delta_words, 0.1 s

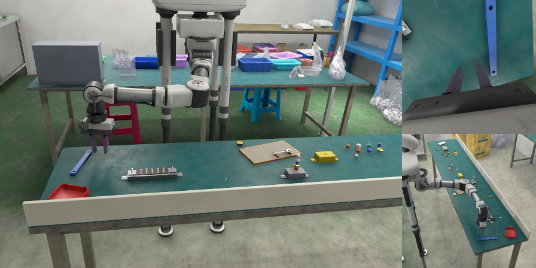R -353 605 1063, 0 100 -1, -100 0 4, 32. Base. Camera 1502, 2 44 90, 100 -4 0

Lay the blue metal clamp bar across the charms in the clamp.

R left 31 down 3 near 14 cw 1
